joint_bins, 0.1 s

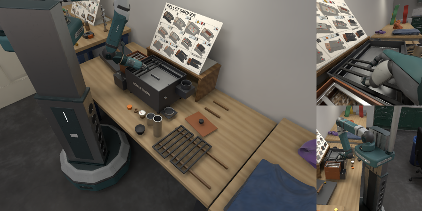R joints 78 75 129 -82 63, 182 -408 917, 63 -41 -66, -55 -83 -1, 20, tips 15 24 124, 15 74 125, 6 44 68. Torso joints 849. Base. Camera -895 -601 1658, 71 7 -70, 10 -99 1

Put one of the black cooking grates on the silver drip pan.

128 128 128 128 128 50 128 128 128 128 129 128 128 128 129 128 128 128 128
